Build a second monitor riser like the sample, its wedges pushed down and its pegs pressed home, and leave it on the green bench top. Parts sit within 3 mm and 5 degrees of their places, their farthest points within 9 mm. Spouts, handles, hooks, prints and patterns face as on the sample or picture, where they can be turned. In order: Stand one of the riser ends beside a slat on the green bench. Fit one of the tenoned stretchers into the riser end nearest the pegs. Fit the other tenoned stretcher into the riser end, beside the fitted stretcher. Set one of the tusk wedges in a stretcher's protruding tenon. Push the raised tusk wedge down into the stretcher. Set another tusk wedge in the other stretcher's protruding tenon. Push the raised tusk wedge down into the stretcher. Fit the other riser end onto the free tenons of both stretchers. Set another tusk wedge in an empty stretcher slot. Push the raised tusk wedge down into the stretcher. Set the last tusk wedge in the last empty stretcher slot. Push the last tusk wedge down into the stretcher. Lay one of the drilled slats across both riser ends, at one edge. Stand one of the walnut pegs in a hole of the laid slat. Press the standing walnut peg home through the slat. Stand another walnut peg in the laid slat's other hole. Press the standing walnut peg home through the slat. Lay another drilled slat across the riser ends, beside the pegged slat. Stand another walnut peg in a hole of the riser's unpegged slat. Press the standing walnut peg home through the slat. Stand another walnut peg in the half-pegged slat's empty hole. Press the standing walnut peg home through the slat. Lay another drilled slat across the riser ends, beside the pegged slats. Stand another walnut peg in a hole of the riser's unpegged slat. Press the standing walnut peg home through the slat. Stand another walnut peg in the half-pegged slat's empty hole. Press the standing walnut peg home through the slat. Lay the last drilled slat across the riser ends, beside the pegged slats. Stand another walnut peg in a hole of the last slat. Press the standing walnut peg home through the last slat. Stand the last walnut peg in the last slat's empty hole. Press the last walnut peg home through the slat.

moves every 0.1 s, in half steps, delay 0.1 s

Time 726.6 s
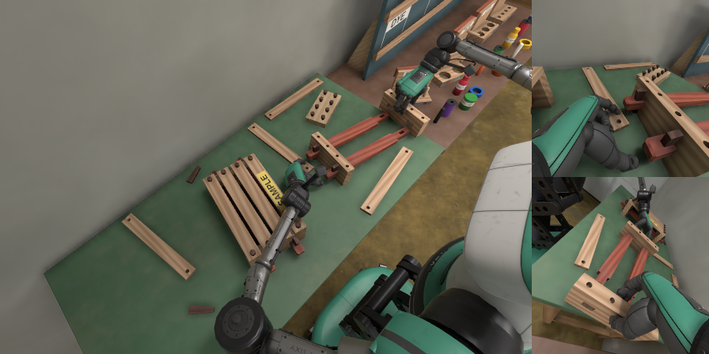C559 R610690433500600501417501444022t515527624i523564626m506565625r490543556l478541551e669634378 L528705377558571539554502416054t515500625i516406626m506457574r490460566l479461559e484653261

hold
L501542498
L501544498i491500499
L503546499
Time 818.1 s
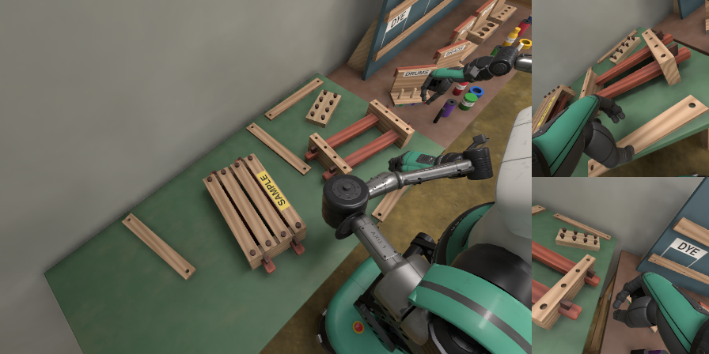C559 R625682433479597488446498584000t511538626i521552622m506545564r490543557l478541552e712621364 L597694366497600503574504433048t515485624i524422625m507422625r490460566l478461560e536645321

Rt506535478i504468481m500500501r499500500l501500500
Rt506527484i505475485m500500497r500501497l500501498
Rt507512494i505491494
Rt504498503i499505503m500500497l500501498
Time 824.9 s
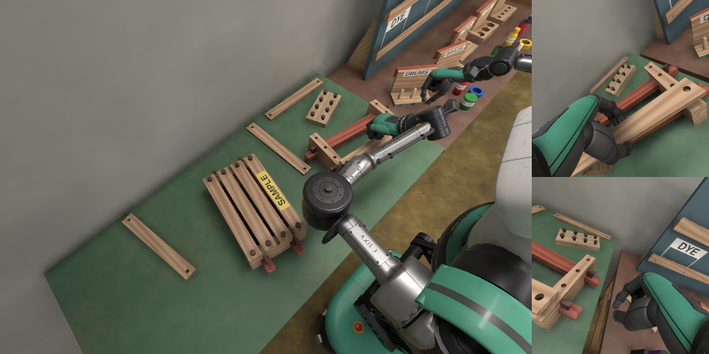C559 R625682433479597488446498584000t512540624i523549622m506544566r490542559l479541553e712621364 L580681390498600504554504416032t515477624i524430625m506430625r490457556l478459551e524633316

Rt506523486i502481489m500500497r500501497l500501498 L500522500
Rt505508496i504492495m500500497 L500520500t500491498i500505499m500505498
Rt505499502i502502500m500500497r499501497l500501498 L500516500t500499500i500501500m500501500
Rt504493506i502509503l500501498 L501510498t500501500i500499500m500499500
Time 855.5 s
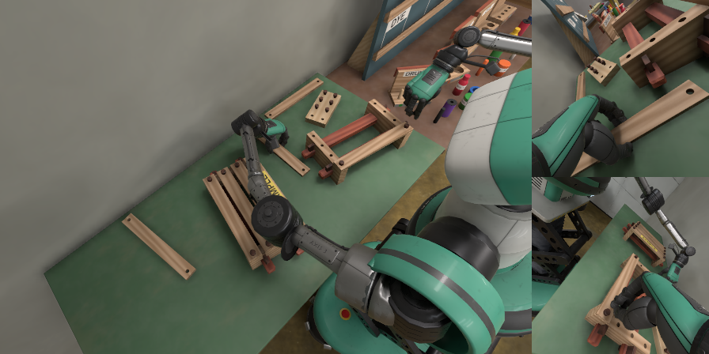C559 R606671408500600501421500439000t515545622i524551626m505552625r490542560l479541554e696623386 L500707407500600500427500431033t515479625i524432626m506431625r491459558l479460553e500650313

L497500497m500508498r499499498l500499498
L494494493e492490494
L493486492e488486492
L493476492
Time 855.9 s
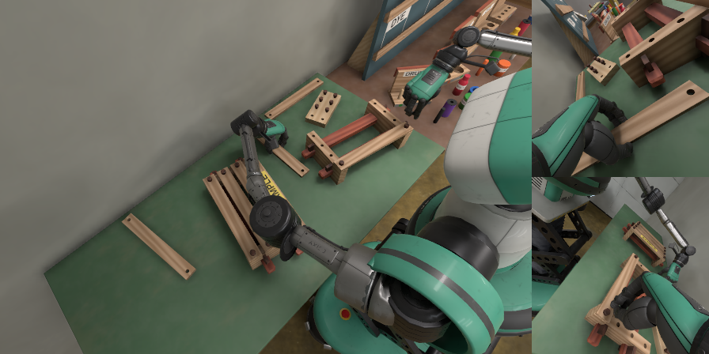C559 R605671409500600500421500439000t515545622i524551626m505552625r490542560l479541554e696623386 L499706406500600499427499431032t515480625i524432626m507432625r490458556l478459551e499649312

L494468493
L493466492
L496480494
L499492497
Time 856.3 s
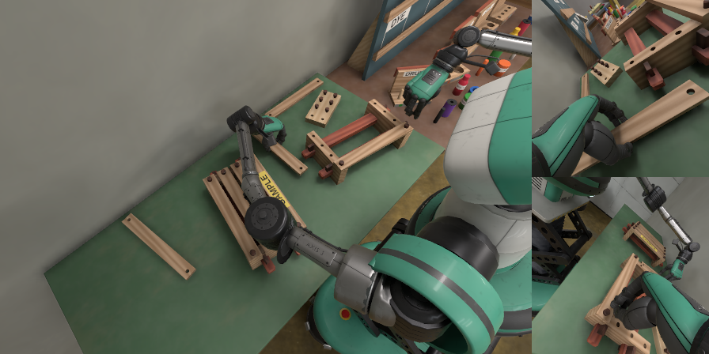C559 R605671409500600500421500439000t515545622i524551626m505552625r490542560l479541554e696623386 L498700405500600500427499431032t515480625i524432626m507432626r490458556l478459551e496647310

L500498500
hold
hold
R500498504500502500500 L503492499500498500500
R502496510500504500500 L504486500
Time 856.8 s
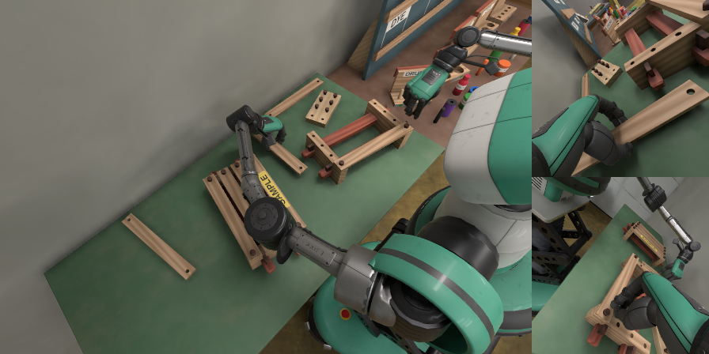C559 R605671409500600500421500439000t515545622i524551626m505552625r490542560l479541554e696623386 L498700405500600499427499431032t515480625i524432626m507432626r490458556l478459551e496647310

R505494518500506500500 L507478499500496500500
R506490525499510502500 L512470499500494500500
R510486537499514502500 L516456498500492500500t502483496r500499500
R512484551499518502500 L521442498500490500500
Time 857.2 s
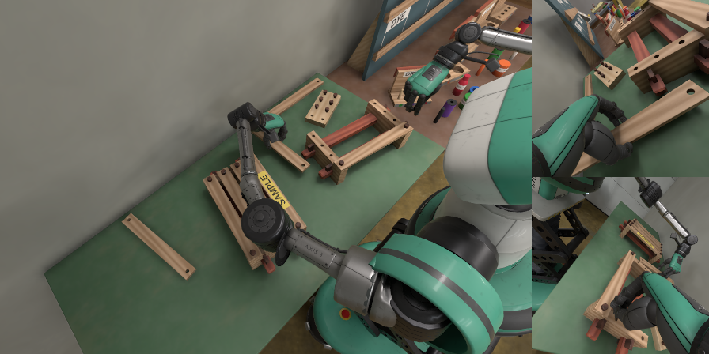C559 R606670411499600500418500442000t515545622i524551626m505552625r490542560l479541554e696623386 L499697405500600499429499430032t515480625i524432626m507432626r490458556l478459551e495645308

R514482561501522503500 L524432500500486500500
R514478567501524503500 L526428501500486500500e486466487
R515478568499524502500 L529426500501486498500e488462488
R514480566499522502500m501498500 L531426499499484497500
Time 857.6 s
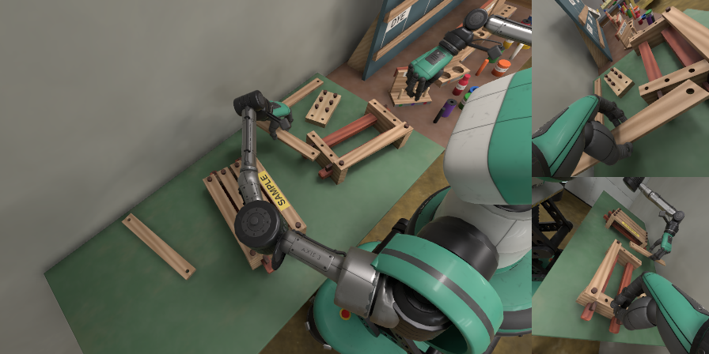C559 R609665425497600500410497457000t515545622i524551626m505552625r490542560l479541554e695623386 L504682405499600500436499423032t515479624i524432626m507432626r490457556l478459551e492640305

R513480559501520503500 L536432498498480499500
R511484549501518503500 L542442499500476500500
R509488535499514502500 L547450499500474500500
R505492524500508500500 L549458498500474500500
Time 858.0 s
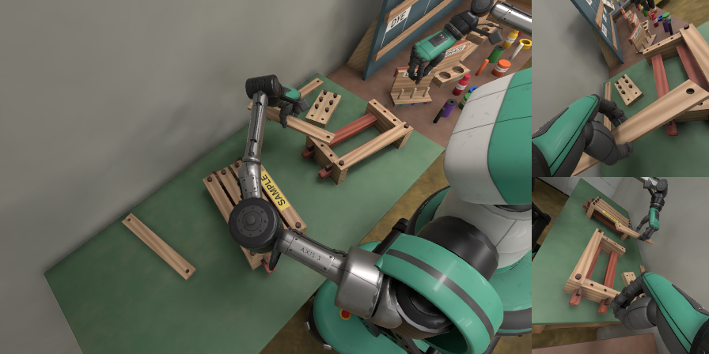C559 R612662437495600500405495470000t515544622i524551626m506552626r490542560l479541554e693624389 L511669405500600499446499416032t515479624i524432626m507432626r490457556l478459551e490632303

R503496512502504501500 L549470498500474500500
L548478500501474498500
L548484500501472498500
L548492500500472500500
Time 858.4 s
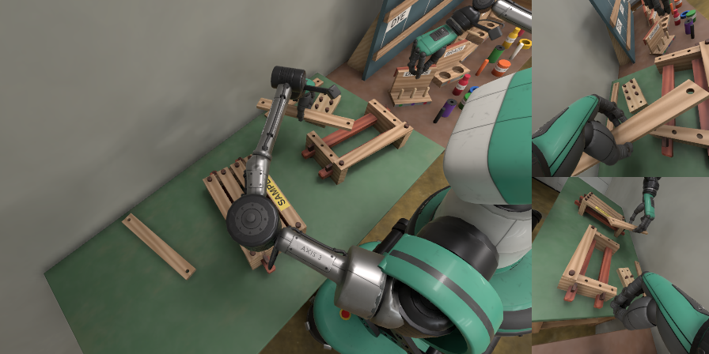C559 R613660441495600500403495475000t515544622i524551626m506552626r490542560l479541554e693624390 L522661404500600500466500406032t515479624i524432626m507432626r490457556l478459551e490627303

R500498500 L548494500499472502500e509472510
L548498500500472500500
L550498501502472501500
L549500498500474500500
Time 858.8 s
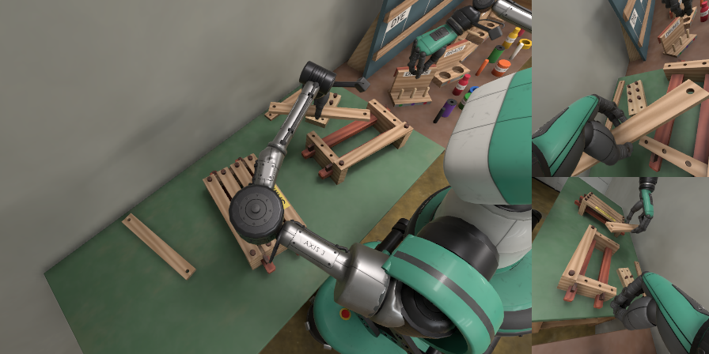C559 R613660441495600500403495475000t515544622i524551626m506552626r490542560l479541554e693624390 L533660404500600500487500401032t515479624i524432626m507432626r490457556l478459551e491622305

L551500499500474500500t503484497m499508497
L548502500500472500500
L548502500500472500500
L550506501500472500500
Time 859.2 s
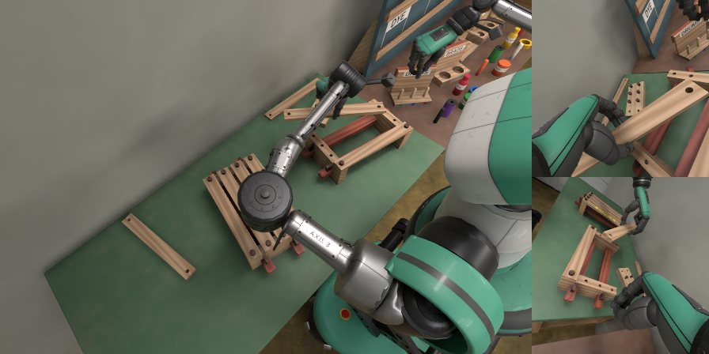C559 R613660441495600500403495475000t515544622i524551626m506552626r490542560l479541554e693624390 L544660404500600500507500400032t516480625i524432626m506432625r490457556l478459551e495619310

L550512501499472502500
L548516500499472502500t500484496e536486538
L548522500500472500500e536488536
L548528500500474500500
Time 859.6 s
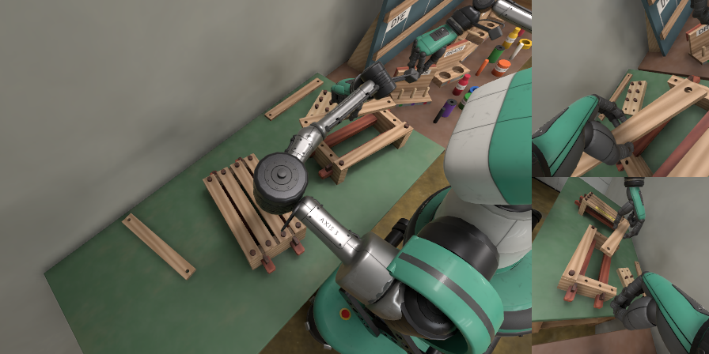C559 R613660441495600500403495475000t515544622i524551626m506552626r490542560l479541554e693624390 L554663404499600500528500404032t516480625i524432626m506432625r490457556l478459551e502616318

L548536500500474500500
L547544499500474500500
L537546501502480501500e534530533
L524542500500486500500e521542522
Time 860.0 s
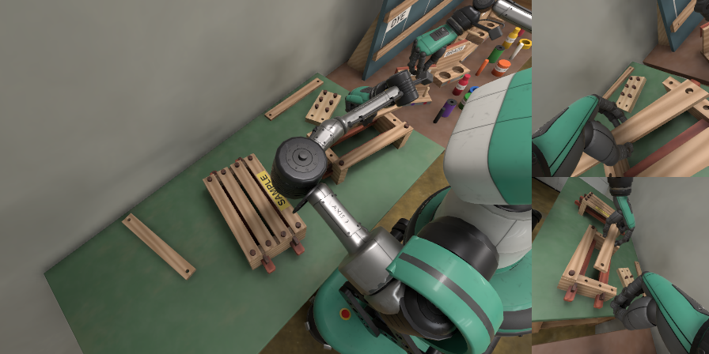C559 R613660441495600500403495475000t515544622i524551626m506552626r490542560l479541554e693624390 L565671404499600499547500412032t515480624i524432626m506432625r490457556l478459551e511617326

L514534498500492500500e513534515
L509524500500496500500
L503512499
L501502498
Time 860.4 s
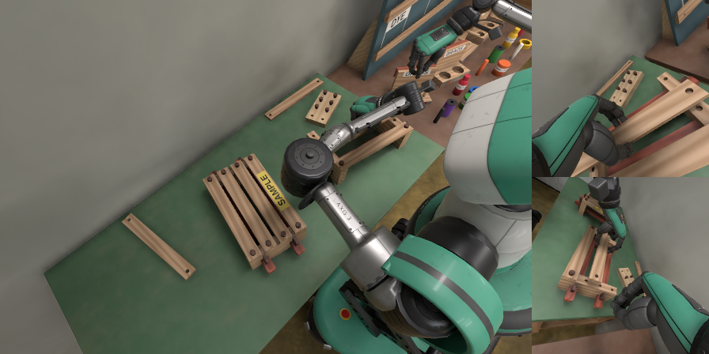C559 R613660441495600500403495475000t515544622i524551626m506552626r490542560l479541554e693624390 L569679404499600499553500415032t515480624i524432626m506432625r490457556l478459551e515624330

hold
hold
L499510502503502499500
L497522501503504499500e493528497
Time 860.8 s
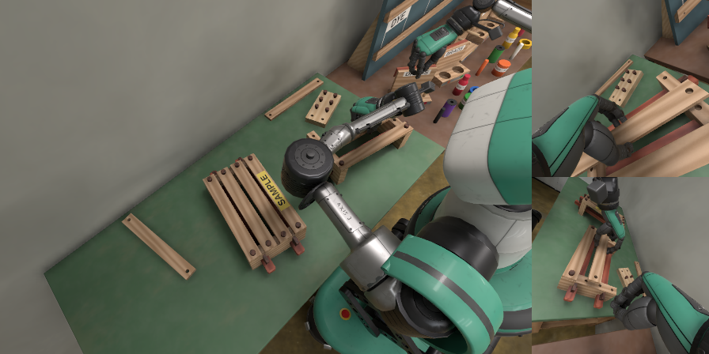C559 R613660441495600500403495475000t515544622i524551626m506552626r490542560l479541554e693624390 L569679404499600499553500415032t515480624i524432626m506432625r490457556l478459551e515624330

L498530499e493544497
L500530500t500488498i499507498m500506498e496544498
L500522500t500496499i499502499m500502499e498530499
L501512498t500501500i500499500m500499500
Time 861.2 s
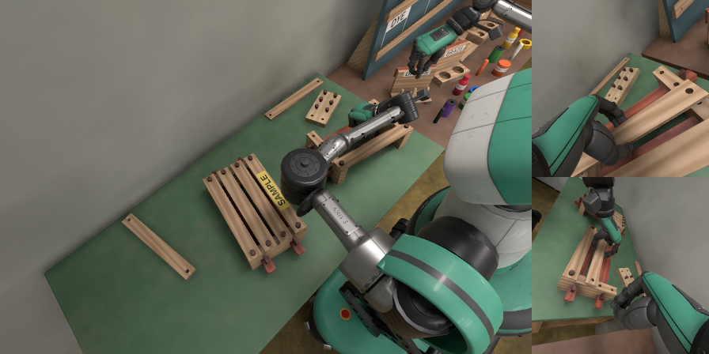C559 R613660441495600500403495475000t515544622i524551626m506552626r490542560l479541554e693624390 L569686404500600501552501414033t515480624i524432626m506432625r490457556l478459551e513632330

L502504496t500501500i500498500
L502502496t500501500i500498500m500498500
L502502496t500502500i500498500m500497500
Lt500504500i500496500m500495500
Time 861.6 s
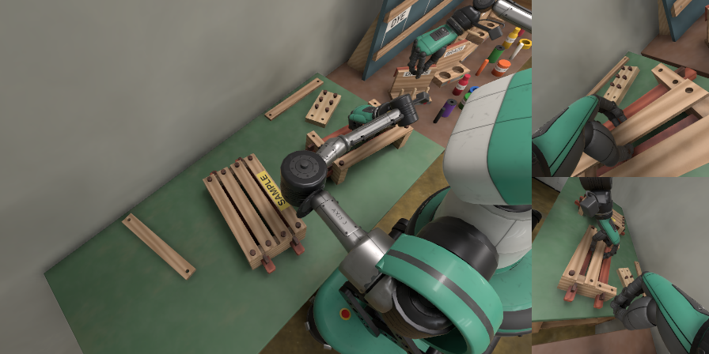C559 R613660441494600500403495475000t515544622i524551626m506552626r490542560l479541554e693624390 L569687404499600501552501414037t515482624i524430626m506430625r490457556l478459551e513634330

Lt500503500m500497500
Lt501500500i500496500m500497500r500501502l500501501
R496500498i500499500m499499499 L500494500t500498500i500497500r500500504l500501503
R478508501t501497500i501503500m500503499r500499501l500500501 L500476500t500497500r500501503
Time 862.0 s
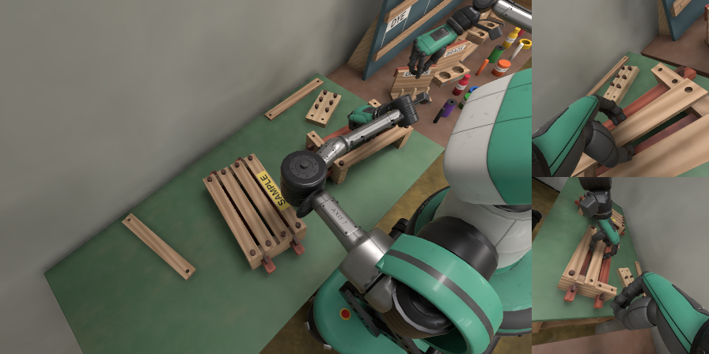C559 R613660441495600500403495475000t515544622i524551626m506552626r490542560l479541554e693624390 L569687404499600501552501414044t515484624i524425626m506426625r490458557l478459552e513634330

R454520506501502498500t500488501i501506500m500509500r500500502l501498503 L497456497501502498500r500501506l501501505
R429530508t500482501i500514500m500513500r500500502 L482450481503504499500
R413534509i501516500r500500502l501499503 L461456465502504501500r500501505l500500503
R406538510501502498500i499509498m500506500r500500502l500500502 L441468450500506500500r500501503l500500502e439482446
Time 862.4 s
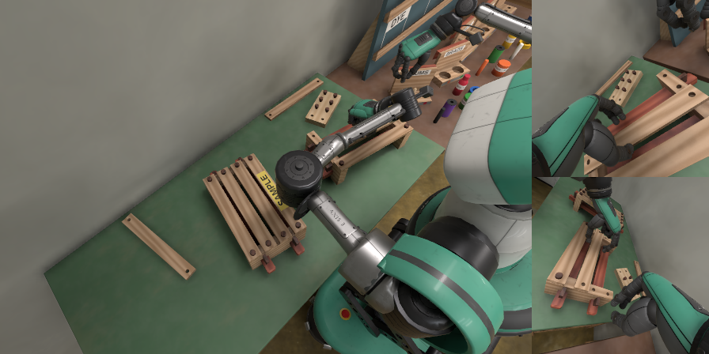C559 R601665443496600500403496476014t515531623i524558627m506562625r490541562l479539557e689626395 L566678401500600502550502414042t515482624i524424626m506425625r490459563l479460557e511631328

R404538510i500506499r500500502 L429478438500508500500i500501500r500500502l500500502e429486429
R405538508501502498500t500500501r500500502l500500502 L425484432500510500500r500500501e428494415
R406538509501502498500i500502500 L426484434500510500500e433498409
R407538511501502498500t500501501i499500500r500499501e427522540 L439486444500508500500e450498421
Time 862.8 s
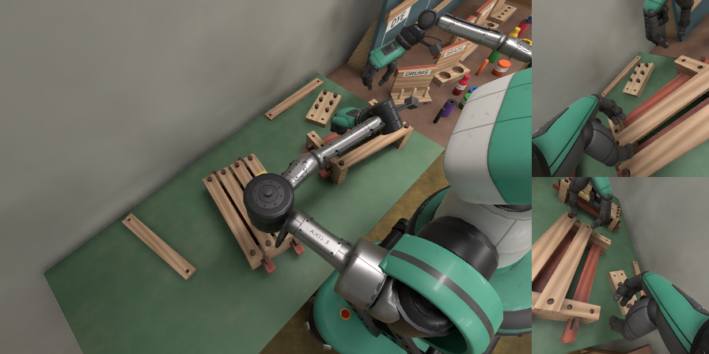C559 R580674445498600500403497477025t515526624i524567625m506565625r490541565l479539559e676633407 L551673388500600503545503411042t515482624i524425626m506425625r490460566l478460559e496628313

R407540511501502498500t500501500r500499501 L455492458498506499500l501501501e466498439
R407538513503502499500 L475496478
R406540510503504499500 L492498494
R407538511
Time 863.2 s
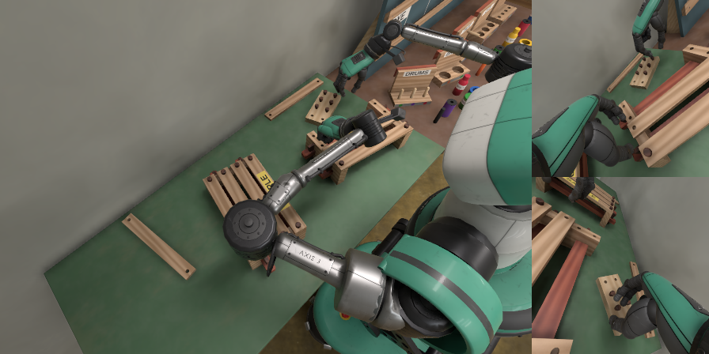C559 R560682447499600500402499479024t515527624i523566625m506565625r490540566l479539560e659638415 L543672380500600503541502409042t515482624i524425626m506425625r490460566l479461560e488628300

R410538510501502498500
R424532508
R442524507
R470512504
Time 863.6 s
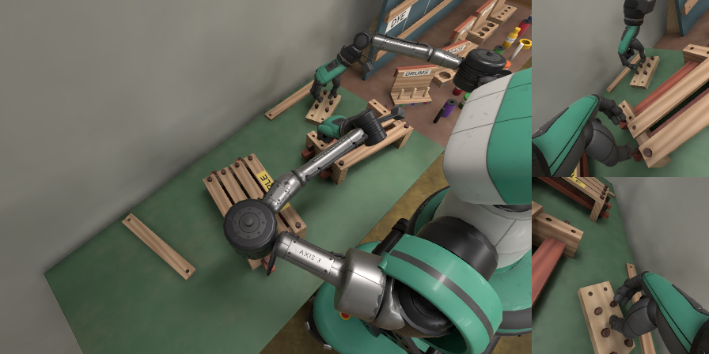C559 R542690449501600499402501480024t515527624i523566625m506566625r490540566l479539560e640643418 L543672381500600502541502409042t515482624i524425626m506425625r490460566l479461560e488628300

R490502502
hold
hold
hold
hold
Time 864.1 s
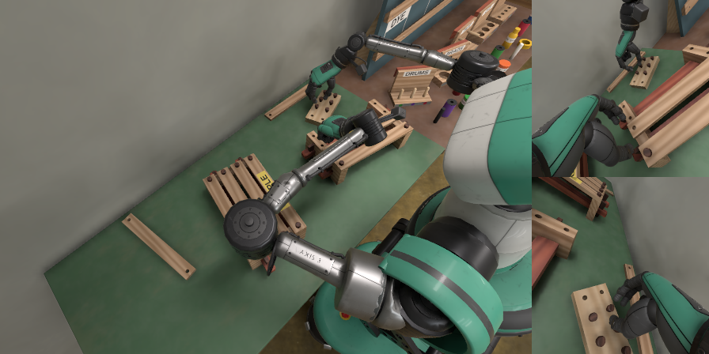C559 R539690450500600500402500480024t515527624i523566625m506566625r490540566l479539560e636644418 L543672381500600502541502409042t515482624i524425626m506425625r490460566l479461560e488628300

R496514498
R491528496500502500500
R490532498e492504499
R494528499t500502500i500497500m500497500
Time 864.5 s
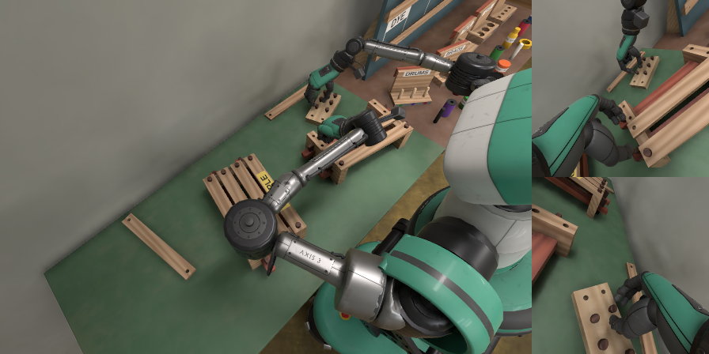C559 R538695449501600500402501481024t515527624i523566625m506566625r490540566l479539560e635645418 L543672381500600502541502409042t515482624i524425626m506425625r490460566l479461560e488628300

R496520498t500505500i500495500m500495500
R501514498i500495500
Rt500504500i500495500m500495500
Rt500504500i500495500m500495500
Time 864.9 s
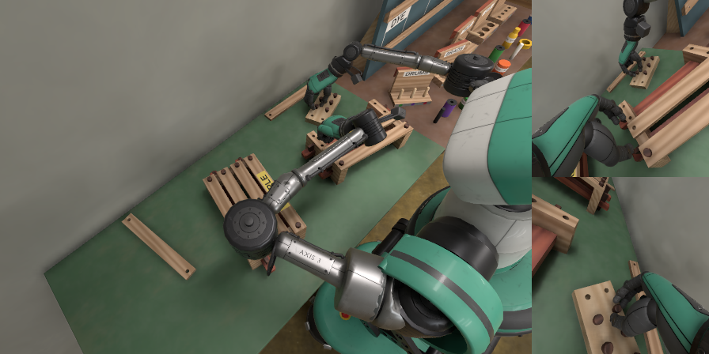C559 R537698449500600500402500481016t515531624i523562626m506561625r490540566l479539560e634646418 L543672381500600502541502409042t515482624i524425626m506425625r490460566l479461560e488628300

R500500500t500504500i500495500m500495500
Rt500504500i500494500m500495500
Rt500502499i500498499m500499499
Rt500507497i499497498m500498498r500500499l500500498
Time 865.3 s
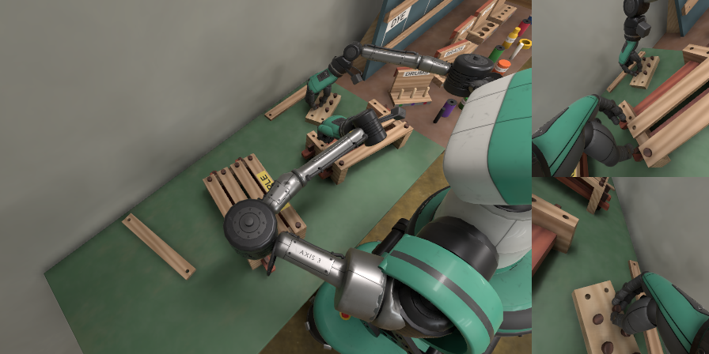C559 R537699450500600500402500481009t515533625i524557626m506557626r490540566l479539560e634646418 L543672381500600502541502409042t515482624i524425626m506425625r490460566l479461560e488628300

Rt501511496i499496497m500496497r500500497l501500497
Rt501511497i499495498
R500484500r500500497l501501497 L490498489502502501500
R500460500r500500497 L472494474502504501500
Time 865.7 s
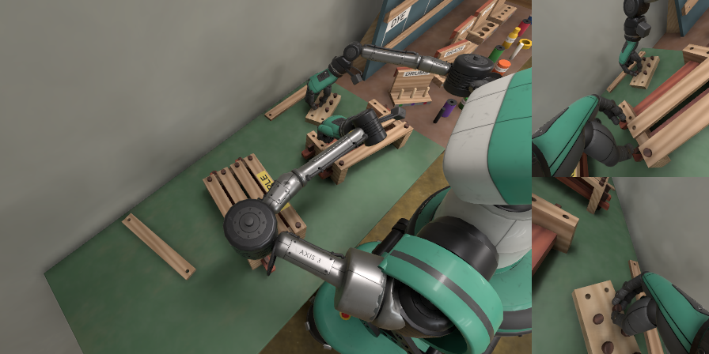C559 R537699450500600500402500481007t515535624i524557625m506557625r490540564l479539557e634646418 L543672381500600502541502409042t515482624i524425626m506425625r490460566l479461560e488628300

R500438485501498498500l500500498 L452490456500506500500
R502426461501492498500i499494498r500500497l500500498 L433488439500508500500
R503424440500488500500 L425488432502508501500
R504428423500484500500r500501497l500501498 L424488429502510501500e489496372
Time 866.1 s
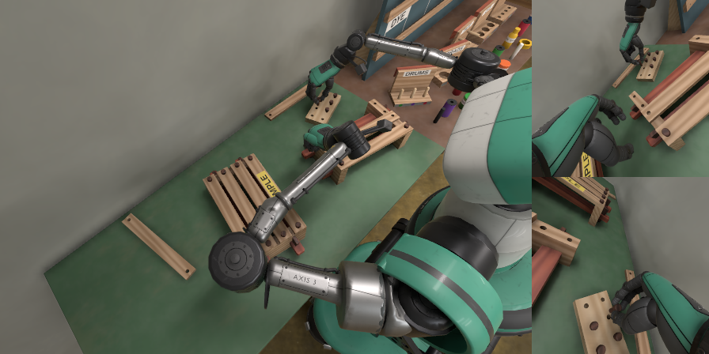C559 R538687446501600501402501478007t515536624i524558625m506557625r490540561l479539555e636642418 L533670372500600503538503407042t515482624i524425626m506425625r490460566l479461560e483629285

R504432412500482500500 L424486431500510500500
R504436408500480500500 L422486430500510500500
R506446404498478499500i498494498r500501498l500501498e510480502 L422488430500508500500
R506456398498478499500 L422486430500508500500
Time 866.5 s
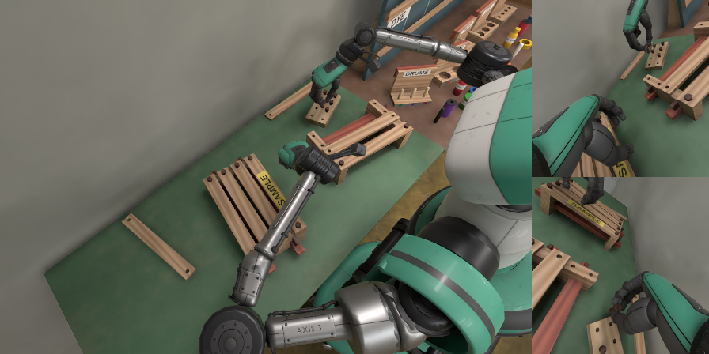C559 R539671425501600502407501464007t515536624i524557625m506557625r490541558l479540553e640638418 L514667355500600505530504405042t515482624i524425626m506425625r490460566l479461560e483629256

R504472392498478499500 L424486431500510500500
R505486391498476499500t502509497r499501499l500501499 L424486431500510500500
R505502391498476499500 L429488438500508500500
R505512395497478501500 L443490451499508502500
